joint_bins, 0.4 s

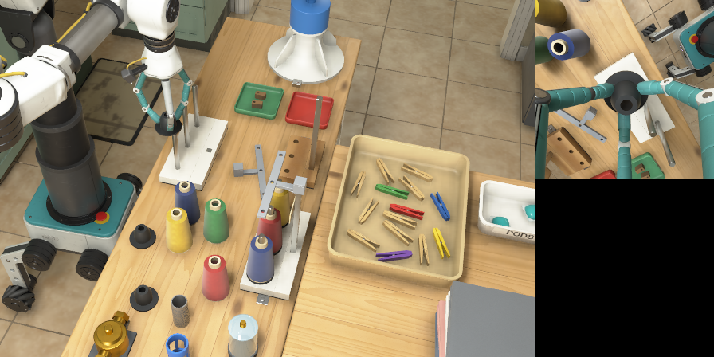R joints 73 62 -80 141 80 -93 -38, 395 -208 193, 0 0 -100, -44 90 0, 29, tips 0 -19 199, 20 11 199, -18 10 199. Torso joints 463. Base. Camera 779 -1216 1214, -11 65 -75, 98 19 3

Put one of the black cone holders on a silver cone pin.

124 125 125 126 122 130 129 20 128 128 128 128 128 128 128 128 128 128 128 128 128
